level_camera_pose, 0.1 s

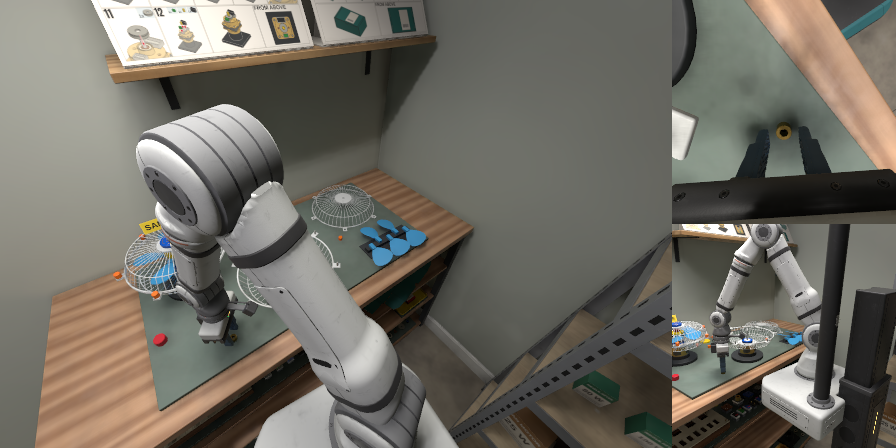R -276 666 304, 0 100 0, 1 0 -100, 32. Base. Camera 707, 0 67 74, 100 0 0
R431666326500600500501500400032 B500500500

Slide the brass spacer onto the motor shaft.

R431669326
